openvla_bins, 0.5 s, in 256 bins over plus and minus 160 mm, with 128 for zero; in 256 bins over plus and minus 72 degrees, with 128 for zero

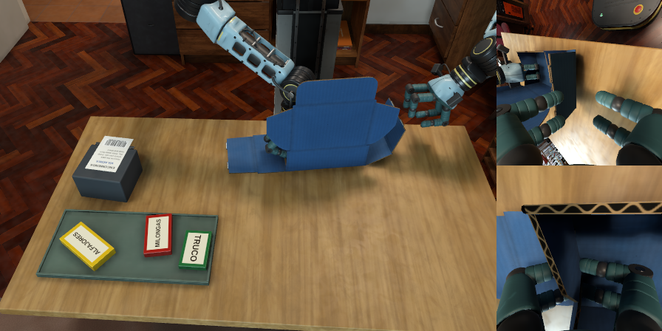R 100 -29 1137, -6 69 72, 99 -2 10, 0, tips 19 -7 107, 19 6 106, -19 6 106, -19 -8 107. L 406 -118 1082, -63 57 53, 78 39 49, 37, tips 19 27 111, 19 -26 111, -19 -26 111, -19 26 111. Base. Camera 802, -2 -69 -73

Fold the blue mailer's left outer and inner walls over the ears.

128 128 128 128 128 128 0 128 128 128 128 128 128 128 128 128 128 128 128 84 130 126 128 123 134 92 128 130 130 128 126 131 128 126 130 128 130 130 128 128 128
